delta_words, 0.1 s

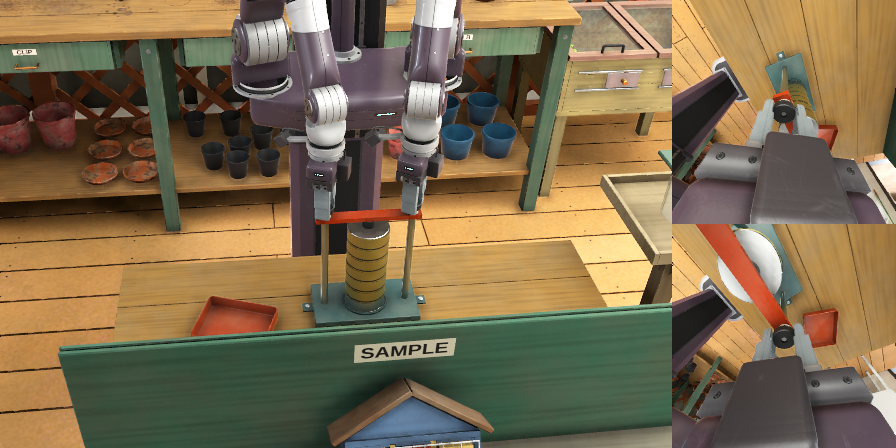R -4 905 1204, 0 100 -1, -23 -1 -97, 29. L 165 903 1225, -1 100 0, -41 0 -91, 30. Base. Camera 1168, 1 62 79, 100 -2 0

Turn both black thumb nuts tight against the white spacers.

R near 1 cw 28 close 9 L down 1 near 2 tipnear 1 cw 29 close 10 B500500500
